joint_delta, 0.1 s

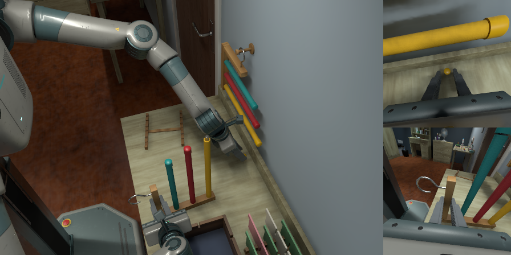R joints 2 43 -19 101 -76 74 -85, 410 -193 113, -9 89 -45, 100 10 0, 19. L joints 75 -3 -125 57 -122 46 -93, 757 -40 37, 48 1 -88, -1 -100 -1, 36. Torso joints 855. Base. Camera 428 -739 1029, 14 66 -74, 96 -27 -6

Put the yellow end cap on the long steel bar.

R501500499499500502499481 L478485500446511481470500 B500500500
